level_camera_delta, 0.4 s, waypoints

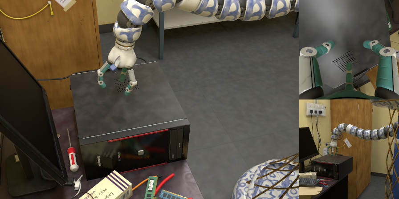R -111 717 925, -20 98 -5, -69 -10 71, 80, tips 0 -48 146, 42 24 147, -42 24 147. Camera 938, 0 65 76, 100 0 0

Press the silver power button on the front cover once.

R529463405500503522562t500468501i530518500m470517500
